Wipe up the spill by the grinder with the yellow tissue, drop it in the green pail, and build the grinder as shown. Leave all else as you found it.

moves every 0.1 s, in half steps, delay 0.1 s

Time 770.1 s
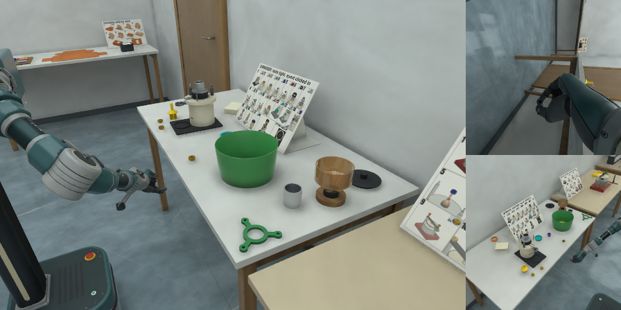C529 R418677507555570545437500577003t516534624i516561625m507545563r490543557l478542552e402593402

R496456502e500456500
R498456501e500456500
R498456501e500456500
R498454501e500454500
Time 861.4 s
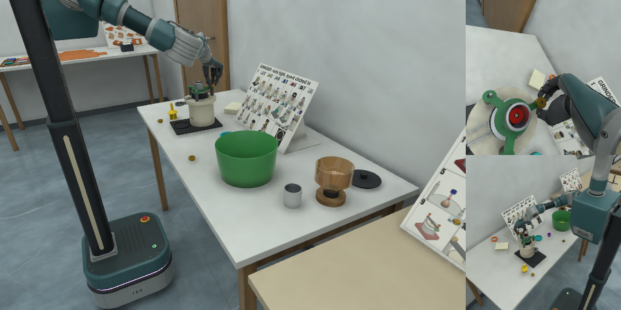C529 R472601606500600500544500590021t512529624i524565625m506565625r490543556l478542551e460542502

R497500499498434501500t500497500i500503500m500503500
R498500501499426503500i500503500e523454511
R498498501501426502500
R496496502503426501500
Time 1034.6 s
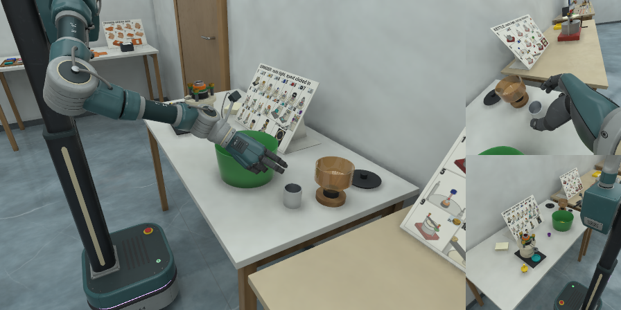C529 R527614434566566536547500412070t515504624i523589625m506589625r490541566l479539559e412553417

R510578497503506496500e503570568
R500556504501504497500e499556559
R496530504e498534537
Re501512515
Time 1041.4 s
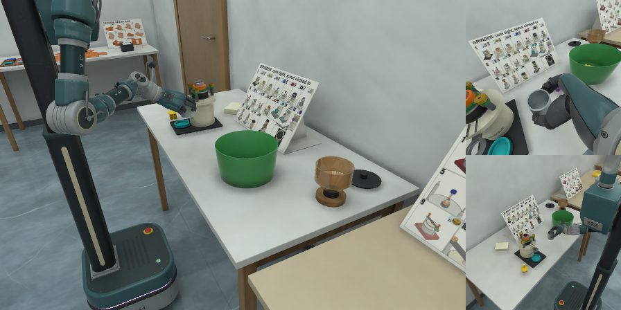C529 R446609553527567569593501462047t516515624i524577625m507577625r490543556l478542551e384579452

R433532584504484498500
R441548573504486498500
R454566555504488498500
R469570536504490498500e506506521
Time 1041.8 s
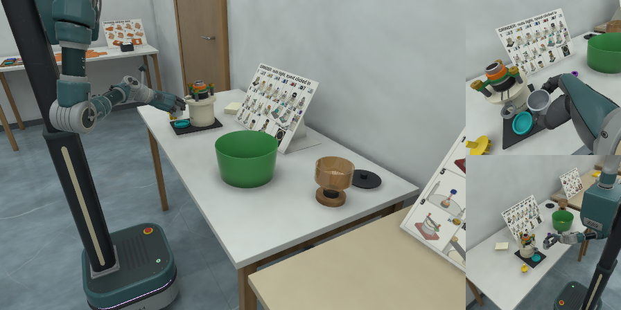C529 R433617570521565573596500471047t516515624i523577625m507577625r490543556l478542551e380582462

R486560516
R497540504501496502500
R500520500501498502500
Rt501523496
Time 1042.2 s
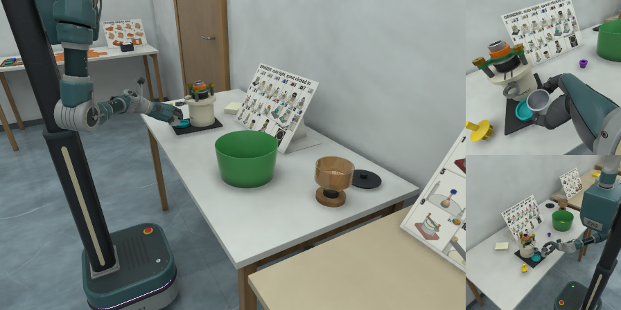C529 R430627573519564574597500475047t516515624i523577625m507577625r490543556l478542551e382582464

hold
R498498501
R501498511
R507500528
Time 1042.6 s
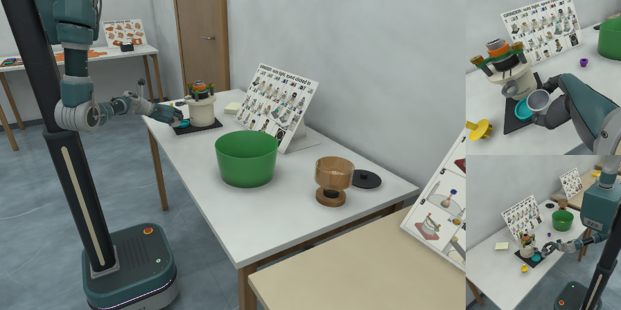C529 R430628574518564574597501476047t516515624i523577625m507577625r490543556l478542551e382582464

R515500546497500499500
R518500563
R518500563497500499500
R515500548
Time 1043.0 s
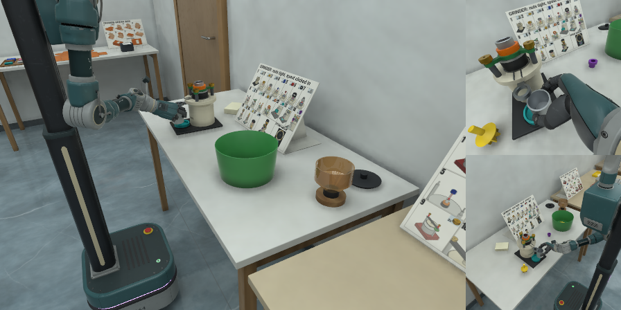C529 R434628585519565574597500476047t516515624i523577625m507577625r490543556l478542551e384584476

R509502531
R505506518
R503510510
R500512504
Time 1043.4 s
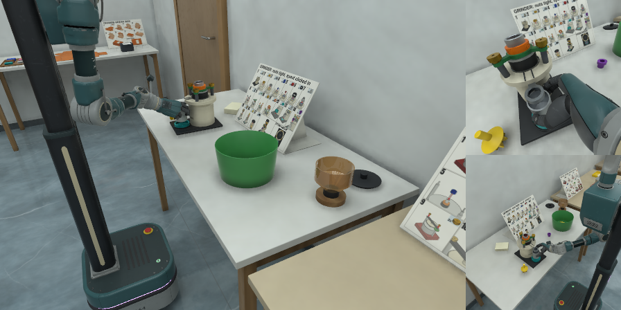C529 R435629590519565573597500476047t516515624i523577625m507577625r490543556l478542551e385585481

R499512503e510502502
R500512500
R499514498
R497512499
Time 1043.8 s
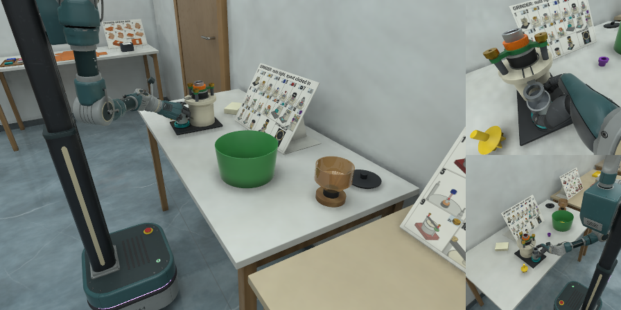C529 R436632590519565573597500476047t516515624i523577625m507577625r490543556l478542551e387585481

R498512501
R498512501t500523495m499489497
R498510501
hold
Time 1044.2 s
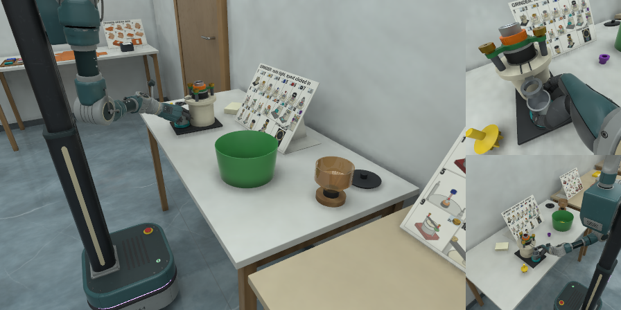C529 R436635590518565573597500476047t515515624i523577625m506577625r490543556l478542551e387585482

hold
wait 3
R500502500
hold
hold
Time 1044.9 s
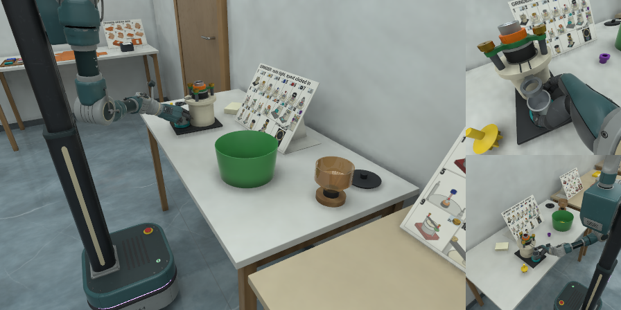C529 R436635590518565573597500476049t515514624i524578626m506577625r490543556l478542551e387585482

hold
Rt501512499i500494500m500494499
Rt500501500i500499500m500499500
Rt500499500i500501500m500501500
Rt500499500i500502500m500502500
Rt500499500i500502500m500502500
Rt500498500i500503500m500503500
Rt500494500i500506500m500507500r500500503l500499501
Rt500495500m500506500r500499504l500498505
Rt500497500r500498507l500499504
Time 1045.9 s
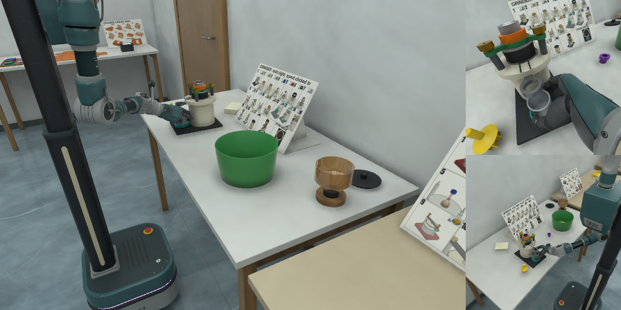C529 R436635590518565573597500476060t514509624i524584626m506584626r490542558l478541552e387585482

Rl500499503
Rr500501503l500500502
R498498501t501501500r500500502
R497494495r500500502l501500502
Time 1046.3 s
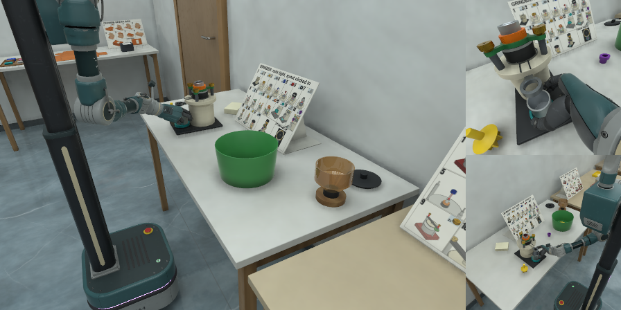C529 R436635590518565573597500476063t514507624i524585626m506586625r490541563l478540556e387585482

R495488487
R492482475r500499501l500500502
R491478469r500499501l500500502
R488472459
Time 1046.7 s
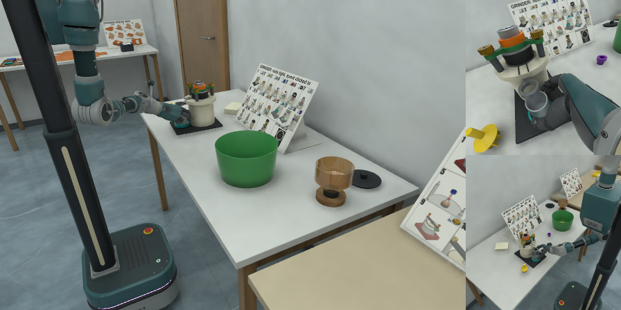C529 R435632586518565573597500476063t515508624i524585626m506586625r490540565l478540559e385585476

R484466447
R484464446
R488470454
R502480465496496496500t500506500i500495500m500495500e509494460
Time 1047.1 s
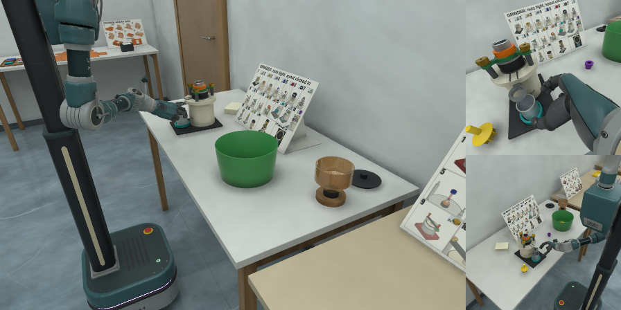C529 R432625576518565573597500476063t515508624i524585626m506586625r490540566l478540560e382583465

R521492471487490491500e532496466
R546498468477480485500m500495500
R567498459468472481500t500503500
R579498449461464480500t500510499i500495499m500495499r500501498l501500498
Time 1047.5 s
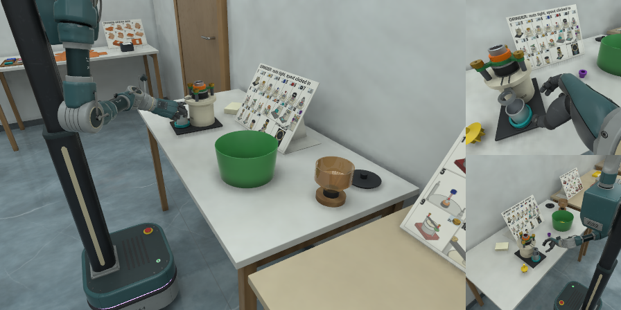C529 R436623569517571568598492483053t515513624i524581626m506581626r490540566l478540560e388582459

R585498446459460481500t500502500i500499500m500498500r500501500l501499500e618474440
R586498443460458482500t500498500m501500500r500500501e629460441
R586498443459456485500m500502500l500500501
R586498443460454487500m500501500
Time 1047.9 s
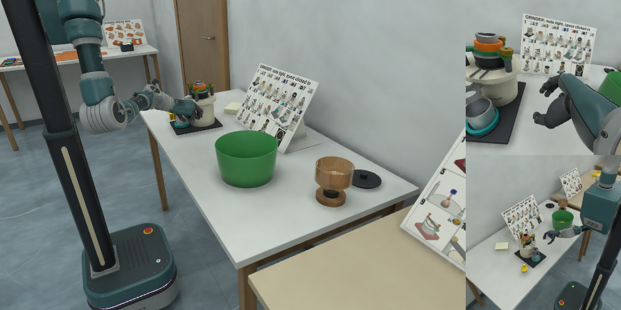C529 R453624557512586550596477515046t515517624i524579625m506578625r490540566l479539559e411577447

R585498446461452489500
R584498444461450493500e621410465
R584500444461450498500e618400476
R582508445462452501500
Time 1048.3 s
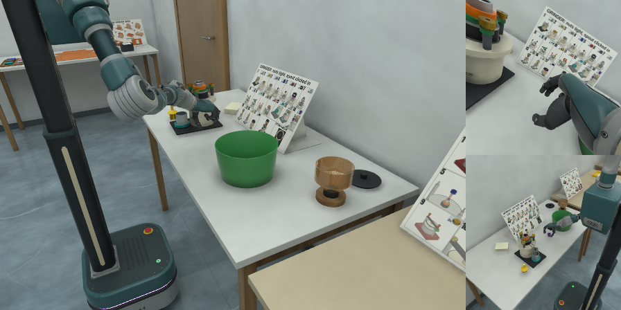C529 R471624545507596526582480554050t515514624i524579626m506579625r490540566l479539560e436562439

R573522449466452504500
R554532461473462505500
R529538481484478504500
R504532496492490502500
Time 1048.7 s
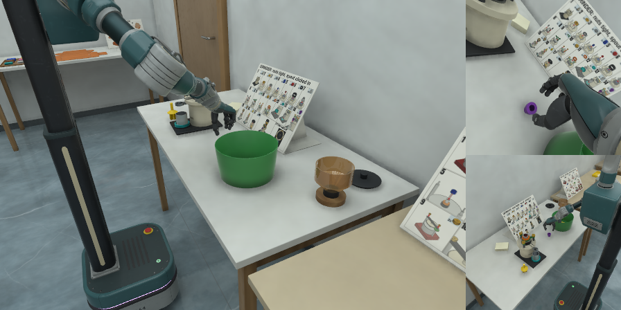C529 R487630533501600502558498581050t515514624i524579626m506579625r490540566l479539560e455545441

R496516502
R496502502500498500500
hold
hold
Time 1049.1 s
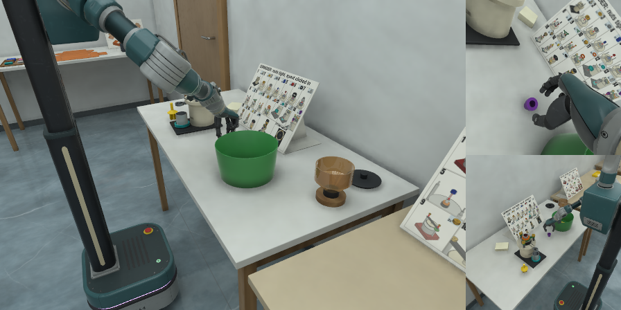C529 R487633533500600500556500583050t515514624i524579626m506579625r490540566l479539560e456545442

R492512506
R489526510t500503500i500497500m500497500
R489532510t500504500i500498500m500498500r500500499
R496528504t500510499i500495499m500496499r500500498l500500498
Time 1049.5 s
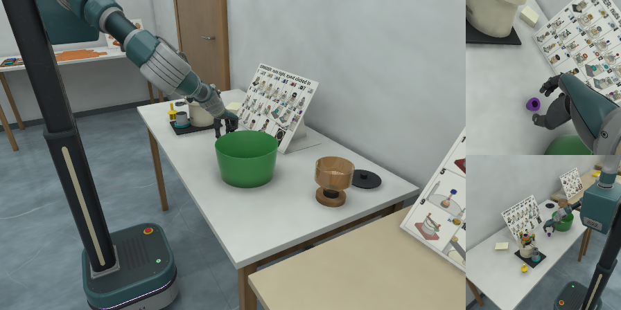C529 R487636534500600500556500583049t515515624i524579626m506579625r490540566l479539560e455547443

R497522499t500504500i500496500m500496500r499500500l500499500
R498516501t500503500i500495500m500495500r500500501
Rt500502501i500496501r500500501l500500501
Ri500495500m500496500
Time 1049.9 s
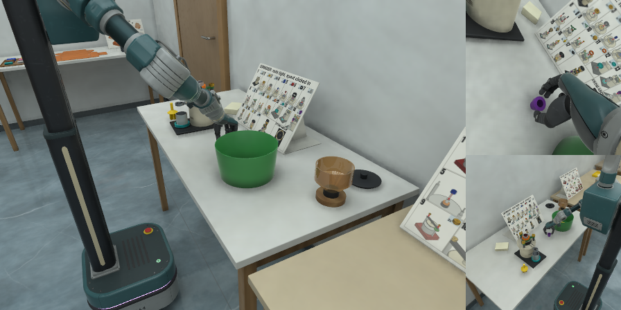C529 R486641534500600500556500583036t515521624i524573625m506573625r490540566l479538560e454550445

Rt500503500i500495500m500496500
Rt500505500i500494500m500496500
R497500499i500494500m500495500
Rt500499500i500499500m500495500
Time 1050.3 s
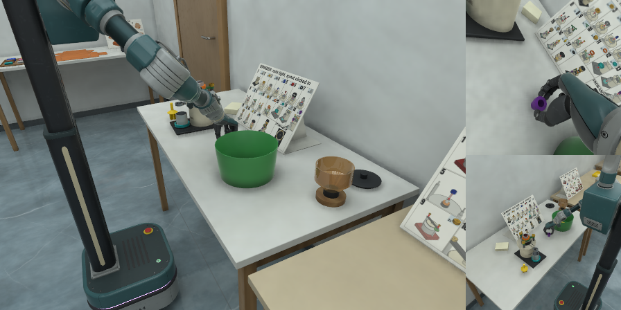C529 R486641534500600500556500583029t515524625i524568626m506569625r490540566l478539560e454550445

Rt500508498i499496498m500497499r500500499l500500499
Rt501517495i499492497m500495497r500500497l501500497
Rt502521494i499491497m500494497
Rt502516496i499493498m500495498r500500497l501501497
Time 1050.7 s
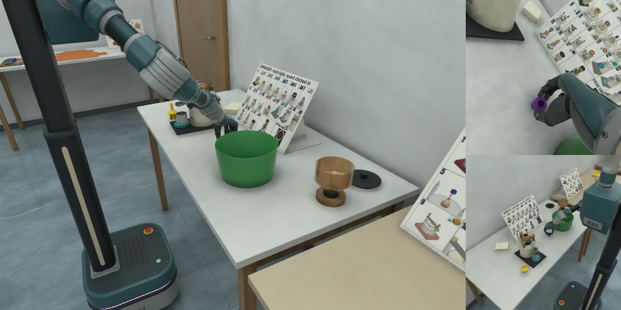C529 R486641534500600500556500583027t515525624i524566625m506567625r490540564l479539558e454550445

Rm500494498r500500497l501500497
Rt502514497i499492498r500500497l500500498
R496498502r500500497l500500498
hold
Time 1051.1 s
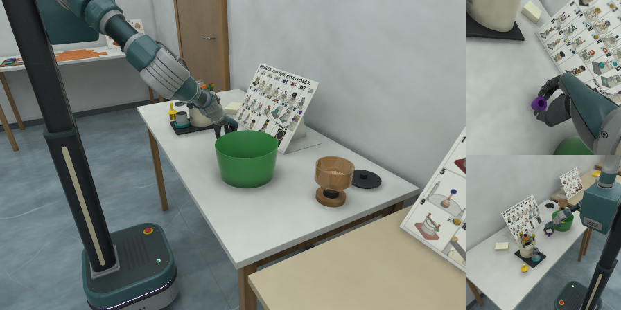C529 R486641534500600500556500583027t515525624i524567625m506568625r490540561l479539555e454550445

Rr500501497l500501498
hold
hold
R496478502r499501499l500501499
